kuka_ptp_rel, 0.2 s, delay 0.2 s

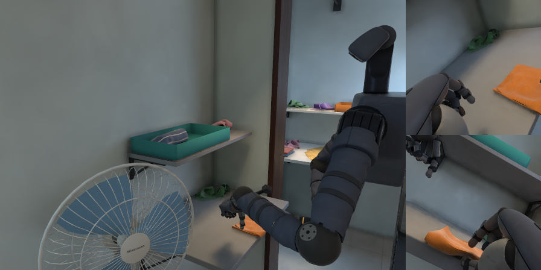R joints 34 16 -120 86 -60 -97 130, 395 1 781, 78 20 -59, 61 -2 79, 6, tips 16 31 124, 16 62 125, 7 43 74, -10 40 65, -21 39 59. L joints 7 51 -30 113 61 -41 -1, 451 170 872, 2 -32 -95, -81 55 -20, 33, tips 15 -13 124, 15 -80 125, 6 -44 75, -10 -40 66, -21 -39 59. Torso joints 763. Base. Camera 19 1109 1419, 52 -83 -21, -85 -53 0

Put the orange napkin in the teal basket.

R: PTP_REL {A1 -1.09, A2 0.25, A3 1.10, A4 -0.58, A5 -1.67, A6 0.40, A7 -0.25}
R: GRIP(0.0)
R: SET_thumb({thumb_x -0.5, thumb_y 3.8, thumb_z -0.6})
R: SET_index({index_x 1.0, index_y -4.5, index_z -0.2})
L: PTP_REL {A1 0.01, A2 0.06, A3 0.06, A4 0.14, A5 -0.02, A6 -0.09, A7 0.13}
L: GRIP(33.4)
SET_torso({t1 -0.9})
